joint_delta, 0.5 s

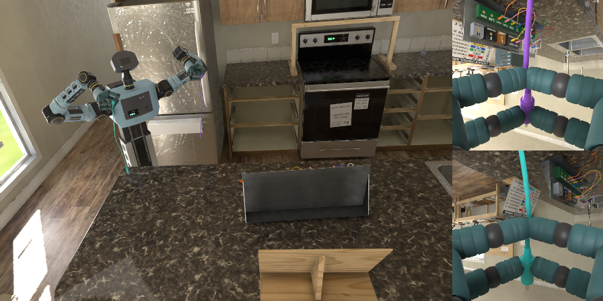R joints 138 70 -85 117 -84 81 128, 461 -235 484, 79 21 -58, -26 97 0, 0, tips 19 -4 108, 19 6 108, -19 9 107, -19 -10 107. L joints 146 70 -94 118 84 -93 -36, 462 304 482, 81 13 -57, -17 99 -1, 0, tips 19 4 107, 19 -5 107, -19 -9 107, -19 9 107. Torso joints 764. Base. Camera 2045 -642 1146, -70 47 -54, 60 80 -8

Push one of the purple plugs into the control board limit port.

R500501500500500500500501t500512489i500481481m500482484r500518484 L500500500500500500500500t500488489i500518483m500517484r500483484 B504516487
